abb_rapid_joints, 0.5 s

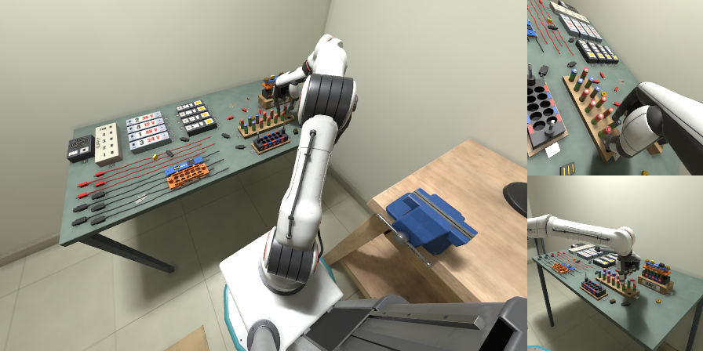R joints 47 34 66 15 85 -109, 613 -389 94, 3 1 -100, 89 46 3, 21, tips 21 36 177, 21 96 178, 9 62 106, -14 57 94, -30 56 84. Torso joints 351. Base. Camera 4 115 589, 50 -32 -80, -54 -84 0
MoveAbsJ [47.2,34.5,66.4,14.6,85.2,-109.4], vmax, fine, tool0;
g_MoveTo 21.1;
Set_thumb [21.3,36.4,176.5];
Set_index [21.5,95.9,177.9];
Set_middle [8.9,61.6,105.5];
Set_ring [-14.2,57.1,93.7];
Set_little [-30.5,55.7,84.3];
Set_torso [350.7];
Set_base [0.0,0.0,0.0];

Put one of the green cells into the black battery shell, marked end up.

MoveAbsJ [47.4,34.7,69.0,16.9,82.4,-110.7], vmax, fine, tool0;
g_MoveTo 21.8;
Set_thumb [20.9,36.7,177.0];
Set_index [20.9,96.6,178.1];
Set_middle [8.8,61.5,105.5];
Set_ring [-14.3,57.2,94.0];
Set_little [-30.1,55.7,84.3];
Set_base [0.1,0.1,0.0];
